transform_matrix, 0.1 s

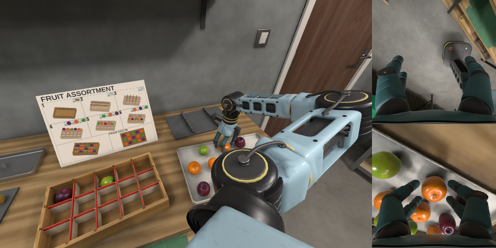R 172 -613 41, 0 1 -100, -34 -94 -1, 52, tips 19 -34 131, 19 34 131, -19 34 131, -19 -34 131. L 320 384 297, 0 0 -100, 0 -100 0, 112, tips 19 66 131, 19 -66 131, -19 -66 131, -19 66 131. Base. Head -62 38. Camera 91 -77 556, 37 -70 -61, -89 -46 0
right matrix: 0.942 -0.336 -0.002 0.172 -0.336 -0.942 0.006 -0.613 -0.004 -0.005 -1.000 0.041; gripper: 0.052; thumb: 0.019 -0.034 0.131; index: 0.019 0.034 0.131; middle: -0.019 0.034 0.131; ring: -0.019 -0.034 0.131
left matrix: 1.000 0.000 -0.001 0.320 0.000 -1.000 -0.002 0.384 -0.001 0.002 -1.000 0.297; gripper: 0.112; thumb: 0.019 0.066 0.131; index: 0.019 -0.066 0.131; middle: -0.019 -0.066 0.131; ring: -0.019 0.066 0.131
base: 0.000 0.000 0.000
head: -1.089 0.660

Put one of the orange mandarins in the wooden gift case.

right matrix: 0.942 -0.336 0.000 0.171 -0.336 -0.942 0.003 -0.612 -0.001 -0.003 -1.000 0.035
left matrix: 1.000 0.000 -0.002 0.320 0.000 -1.000 -0.003 0.384 -0.002 0.003 -1.000 0.297
head: -1.086 0.660
